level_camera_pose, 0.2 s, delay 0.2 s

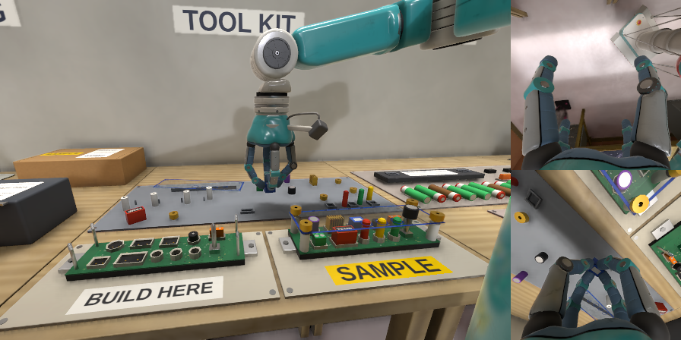R 28 142 383, 0 100 1, -99 0 -12, 14, tips 0 -13 122, 12 0 121, 0 14 122, -12 0 121. L -446 -90 -215, 0 100 0, 70 0 72, 126, tips 0 73 123, 73 0 123, 0 -73 123, -73 0 123. Base. Head -46 17. Camera 1058, 0 29 96, 100 0 0
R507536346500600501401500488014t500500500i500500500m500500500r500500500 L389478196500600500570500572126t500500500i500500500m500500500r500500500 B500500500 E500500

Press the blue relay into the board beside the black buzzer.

R487536330500600500400500494000t500519487i477499485m500471480r524499483
